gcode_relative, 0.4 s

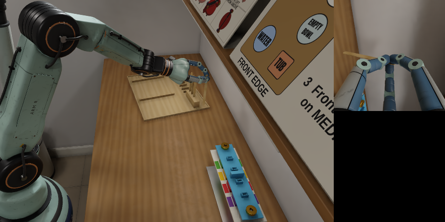R 569 315 248, 92 11 -37, 38 -46 81, 0, tips 0 -6 146, 6 4 146, -9 6 147. Base. Camera 320 -516 756, 10 78 -62, 99 -12 0

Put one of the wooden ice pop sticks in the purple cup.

G91 G1 X-12.1 Y-108.2 Z14.5 A-0.3 B-0.3 C-2.7 S0.0
